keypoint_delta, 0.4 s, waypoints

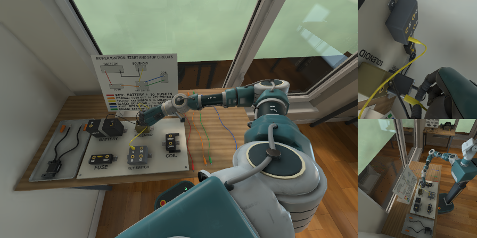R -187 502 338, -78 40 47, -51 3 -86, 0, tips 18 35 105, 19 56 108, 7 45 63, -10 43 56, -22 41 51. Base. Head -29 57. Camera 645, 0 84 54, 100 0 0

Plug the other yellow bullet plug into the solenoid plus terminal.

R487511499505492511507491520t501505498i501493496m500499501r500499501l500500500 B500500500 E501500
